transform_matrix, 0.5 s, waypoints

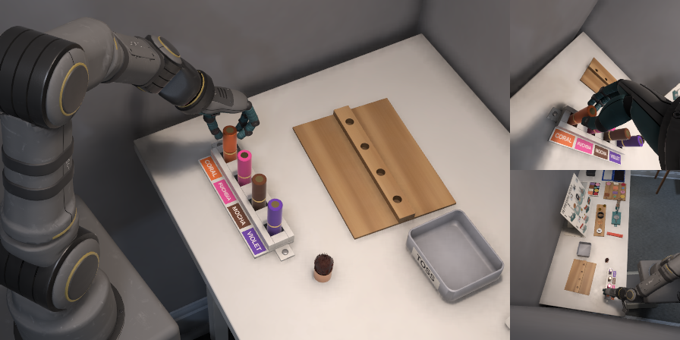R 420 127 82, 0 0 -100, 91 -41 0, 21, tips 13 23 105, 20 56 105, 5 56 105. Base. Camera -61 -569 1107, 36 48 -80, 80 -60 1
matrix: 0.407 0.914 0.003 0.420 0.914 -0.407 0.002 0.127 0.003 0.002 -1.000 0.082; gripper: 0.021; thumb: 0.013 0.023 0.105; index: 0.020 0.056 0.105; middle: 0.005 0.056 0.105
base: 0.000 0.000 0.000

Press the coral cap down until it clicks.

matrix: 0.407 0.913 0.003 0.421 0.913 -0.407 0.002 0.127 0.003 0.002 -1.000 0.108; gripper: 0.009; thumb: 0.013 0.031 0.105; index: 0.020 0.049 0.106; middle: 0.006 0.049 0.106
